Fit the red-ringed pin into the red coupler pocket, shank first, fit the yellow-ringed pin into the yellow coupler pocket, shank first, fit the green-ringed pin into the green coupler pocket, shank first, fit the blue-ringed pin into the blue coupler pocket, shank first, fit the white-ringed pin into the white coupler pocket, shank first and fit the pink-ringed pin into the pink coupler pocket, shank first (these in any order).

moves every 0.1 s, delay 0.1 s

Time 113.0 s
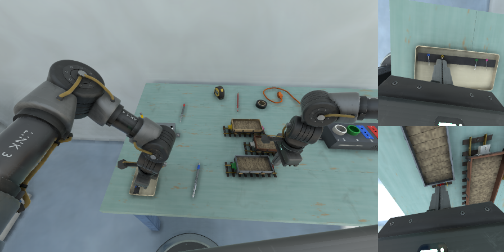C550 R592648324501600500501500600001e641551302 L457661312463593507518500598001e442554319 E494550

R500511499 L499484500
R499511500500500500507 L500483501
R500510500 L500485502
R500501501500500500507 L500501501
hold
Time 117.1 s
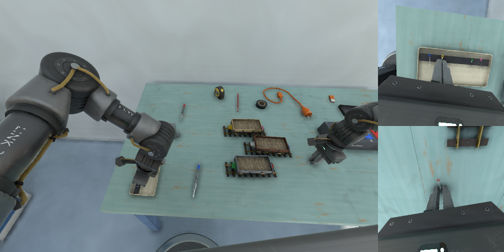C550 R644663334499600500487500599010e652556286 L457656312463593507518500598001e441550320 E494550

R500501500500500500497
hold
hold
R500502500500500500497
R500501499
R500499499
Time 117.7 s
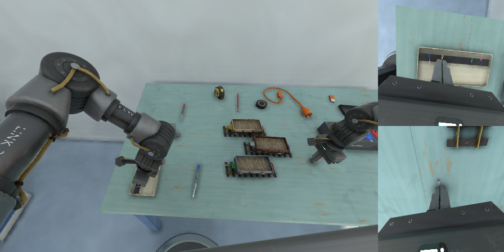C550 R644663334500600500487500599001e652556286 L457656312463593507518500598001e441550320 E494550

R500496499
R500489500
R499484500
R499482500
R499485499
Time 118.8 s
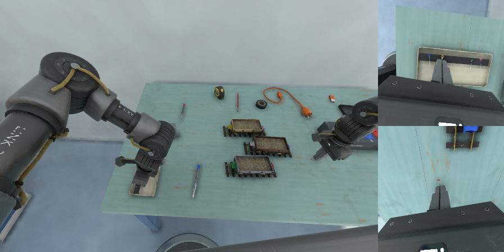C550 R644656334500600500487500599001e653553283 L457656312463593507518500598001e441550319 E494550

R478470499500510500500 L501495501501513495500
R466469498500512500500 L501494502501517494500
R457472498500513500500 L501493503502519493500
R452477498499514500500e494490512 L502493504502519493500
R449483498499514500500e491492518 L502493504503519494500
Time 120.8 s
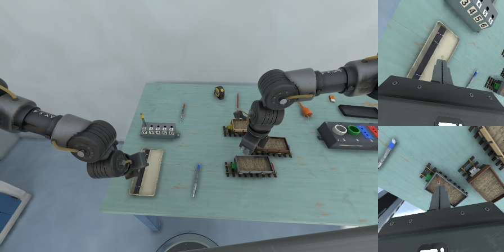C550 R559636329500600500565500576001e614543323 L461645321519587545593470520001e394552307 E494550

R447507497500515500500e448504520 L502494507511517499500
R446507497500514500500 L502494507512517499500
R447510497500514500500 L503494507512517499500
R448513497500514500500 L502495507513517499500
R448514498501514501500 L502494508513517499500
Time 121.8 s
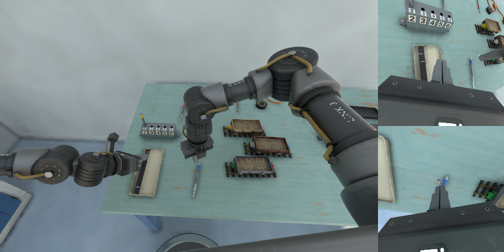C550 R510648327500600500593500538001e564554334 L462640328547567558588474459001e367573280 E494550

R476533499501511501500e474525494 L502495508516513501500e493509487
R488527499501508501500 L503495508516513501500
R497517501500504500500 L502494507516513501500
R500512500500502500500 L501495506516512501500
R500506500 L501496505514509501500
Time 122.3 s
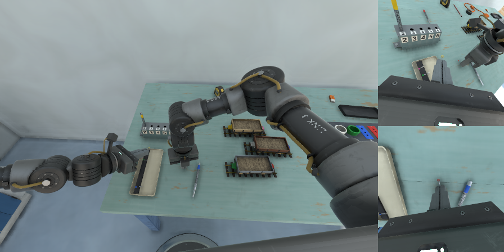C550 R499661326500600500598500522001e553564331 L463637332559553561576490436001e364577273 E494550

R500503500 L501497504511506500500
L501498502506504500500
hold
hold
hold
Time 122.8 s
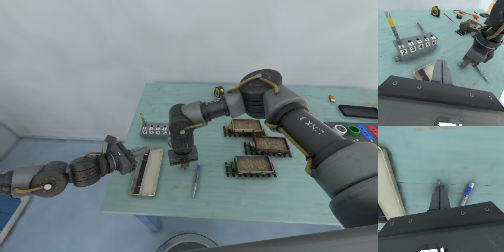C550 R499663326500600500598500522001e553565331 L463636333565544562569501428001e363580271 E494550

R501501500500500500510
R501501500500500500509
hold
hold
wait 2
R501492500499499501500
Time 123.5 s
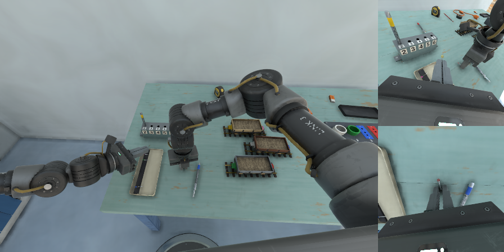C550 R499663326500600500598500522009e553565331 L463636333565544562569500428001e363580271 E494550

R501484500498497503500
R501477502496494508500
R503477503494492512500
R506477505492491515500
R508478506491490515500 L502499500
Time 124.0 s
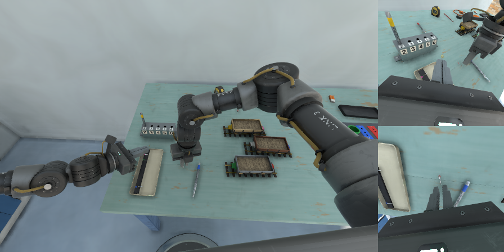C550 R500656327491600495596510528009e561561333 L463636333565544562569500428001e364580271 E494550

R509478507491489516500 L509500499
R510479507492489516500 L518500497
R511480507492490516500 L530501495
R512481507492490515500 L538500493
R512481508491489515500 L543501492e527520523
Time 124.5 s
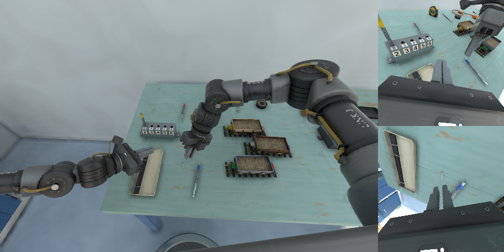C550 R505645330467592477582539541009e582559333 L471636333565544562569500428001e367582274 E494550

R512481509492489515500 L543501493
R513480509491489515500 L544501494
R513481508491490515500 L543500495
R513481508491490515500 L543500496
R514483507492490514500 L543500497e537517520
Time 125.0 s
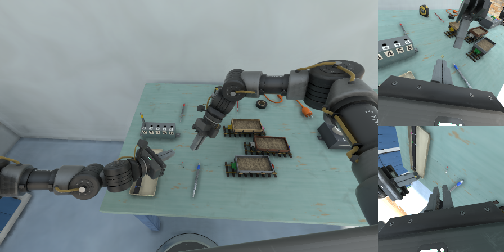C550 R510636334452578458562563546009e593558331 L491636330565544562569500428001e380592284 E494550

R511487506494492511500 L543500500
R507493503496495508500 L542498502
L533498505
L524498506
L511499505
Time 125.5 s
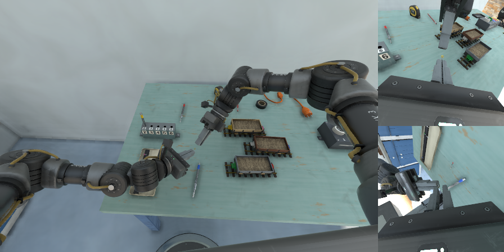C550 R514632336446567448548574547009e595558330 L509636330564544562569500428001e397599293 E494550

L504499502
hold
hold
hold
R499502496500499500500
R498505493
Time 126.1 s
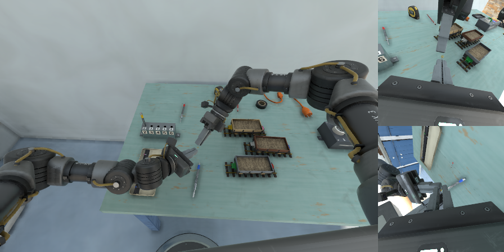C550 R514632336447567448548574547009e595558330 L511636331565544562569500428001e400599294 E494550

R497505492499499500500
R498504495
hold
hold
hold
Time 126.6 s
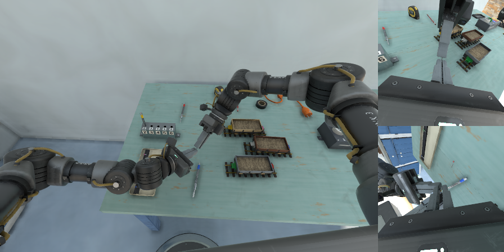C550 R513634334447566447547575546009e594560330 L511636331565544562569500428001e400599294 E494550

R500499500500500500497
hold
hold
R500500500500500500497
L500500500500500501510
L500499500500500501509
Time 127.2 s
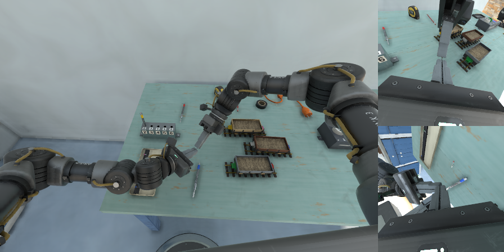C550 R513633334447566447547575546001e594559330 L511636332565544562569500428001e400599294 E494550

hold
hold
R500500500500500500507
hold
hold
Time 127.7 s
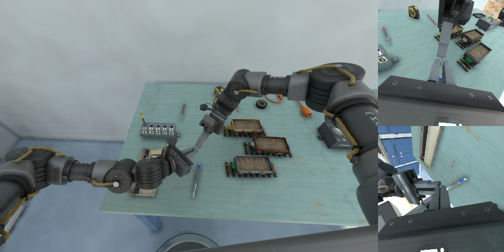C550 R513634334447566447547575546001e594559330 L511636332564545562569501428009e400598295 E494550

hold
hold
R506496505503498499500 L498500497497498500500
R513493512506495497500 L494500495494495501500
R521493520510491495500 L491500494490492503500
R525495524513488494500 L489502493487489504500
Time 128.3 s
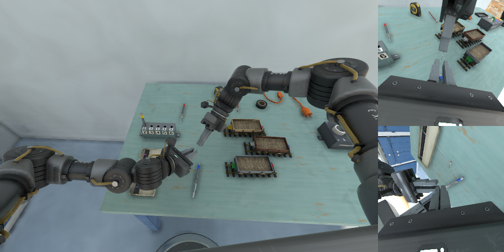C550 R516632337451570448547571552001e594557330 L510636330561548563572498431009e400598295 E494550

R528498527515486493500 L489505494485488505500
R530500529516485493500 L490508495484487505500
R530502529516485492500 L490511498484487506500e533467531
R530503530516486492500 L491513499484487506500e540470530
R529503530516486492500 L491514501484486506500
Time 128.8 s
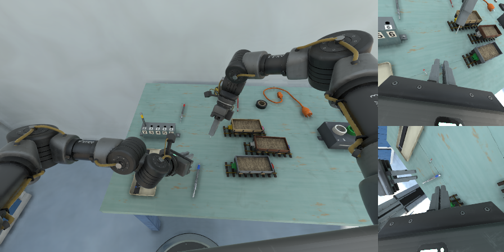C550 R528632348467584457540554574001e588544332 L506638328548564560583489445009e406587304 E494550

R529504530516486493500 L492515501483486506500
R528505529516485493500 L493514501483486506500
R528506529516485493500e497496500 L494514500483486506500e534479515
R528507529516486492500e500502500 L495514499484487506500e532475513
R528508530516486492500e504506500 L495514499484487506500e528473512
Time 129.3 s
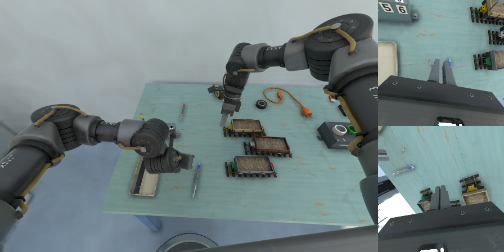C550 R543634363487596477523526594001e583537332 L502645328528583548594485470009e423578313 E494550

R528510530516486493500e505506500 L496514499484487506500e525475510
R525512528515486493500e507509500 L496513498483486505500e523479507
R520514522512489495500e507512500 L497512498484487505500e521480506
R513514514508493496500e505512500 L497512498484487505500e521484504
R507509508504497498500 L497512498484487505500e519487503
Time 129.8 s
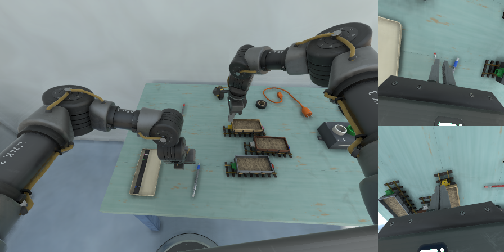C550 R554639376500600498504502600001e585541332 L501651328513595529599488495009e434567317 E494550

L497512498484487505500e517492502
R500500501 L497512497484487505500
L498512497485488504500e517500500
L499511497488490503500e513501499
L499510499492494502500e512499500
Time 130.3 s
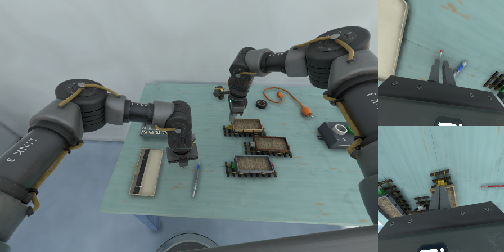C550 R555641377502600500503500600001e586542332 L499657326502600505598497517009e443564318 E494550

L500506499496497501500
hold
hold
hold
hold
hold
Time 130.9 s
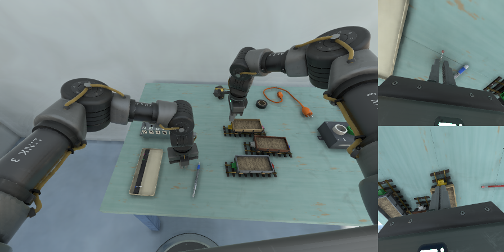C550 R555641377502600500503500600001e586542332 L499659326500600500598500521009e445563318 E494550

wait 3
R500506499 L500505500
R499512499500499500500 L499509501500499501500
R499515499 L499511501
R499513500 L499509501
R500509500 L500506500
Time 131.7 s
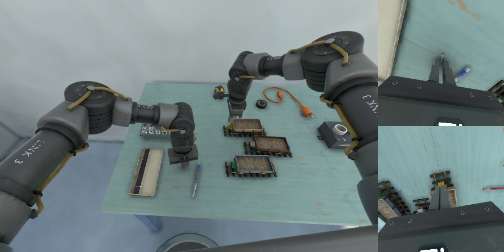C550 R555645377502600500502500600001e585544333 L499662327500600500598500522009e446565318 E494550

R500505500 L500504499
R500501500
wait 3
L500502500
L500501500
R501500501
hold
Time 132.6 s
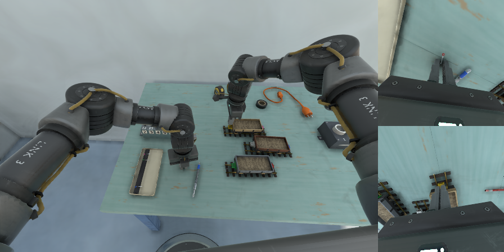C550 R555647377502600500502500600001e585546333 L499663327500600500598500522009e446566318 E494550

hold
hold
R499501500 L500501500500500500497
hold
R500502500
R500502500
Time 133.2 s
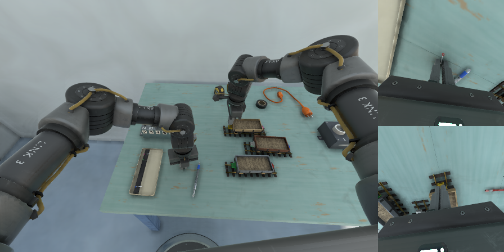C550 R555647377502600500502500600001e585547333 L499663327500600500598500522002e446566318 E494550

R500503499 L500501499500500500497
R500503500
R500502500
hold
hold
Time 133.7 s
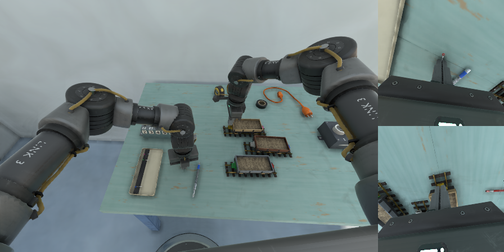C550 R555648377502600500502500600001e585547333 L499663327500600500598500522001e446566318 E494550

R500502500 L499499499
R500504500 L499497499
R500505500 L499493500
R500504500 L500491500
L500493500
R500501500
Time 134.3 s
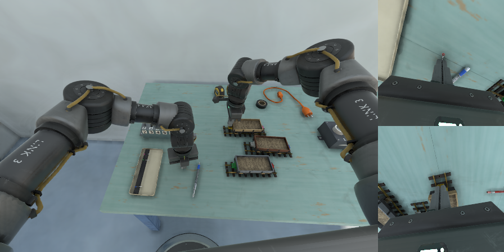C550 R555650377502600500502500600001e584548333 L499660326500600500598500522001e446565318 E494550

hold
hold
R500504500 L500494500
R500507500 L500489500
R500509500 L500487500
R500508500 L500490500
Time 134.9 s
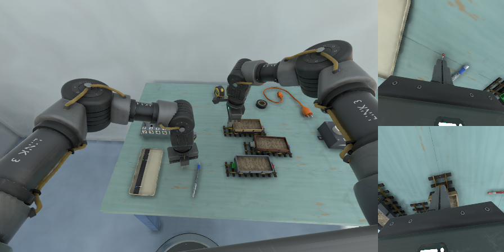C550 R555651377502600500502500600001e584549333 L499658327500600500598500522001e446563318 E494550

L500494500
hold
hold
hold
R500502500500500500510 L500500500
R500502500500500500508
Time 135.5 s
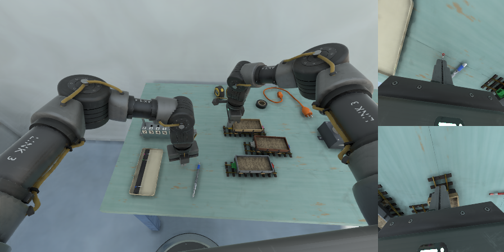C550 R555653377502600500502500600001e584551333 L499655327500600500598500522001e445561319 E494550

hold
hold
R500495500 L500499500501502500500
R500484500 L500497501504505499500
R496473497497502502500 L501493502507509498500
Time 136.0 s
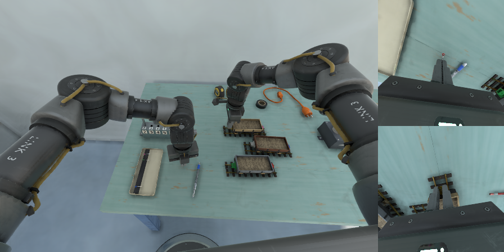C550 R555653377502600500502500600009e584551333 L499655327500600500598500522001e445561319 E494550

R491470489492507504500 L501490502510513497500
R484474481488511506500 L502488501512515496500
R479479475486513506500 L502488501513517496500
R476484473485514506500 L503488501513517496500
R475487472485514507500 L504488501512517496500
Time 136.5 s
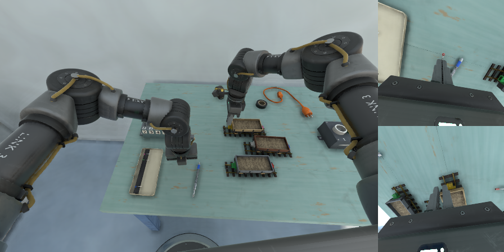C550 R551641372495599488513512598009e585545333 L500651327506599516600494501001e441557319 E494550

R475489472485514507500 L504488500512516496500
R475489471485514507500 L505488500512517496500
R474489471485513507500 L505488500513517496500
R474491472485513507500 L506488500513517496500e488493500
R474492472485513507500 L507488501513516496500e488496499
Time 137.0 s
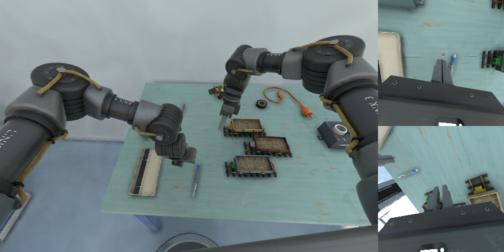C550 R539635358479592468532537587009e586546333 L502645328518593532596491472001e435554319 E494550

R474492472485514507500 L508488501512516496500e486497499
R474493472485514507500 L508489501512516496500e481505498
R474493472485514507500 L509489501512517496500e480505497
R473495473485513507500 L510491502512517496500e477511496
R473497473485513507500 L511492504513517496500e476513495
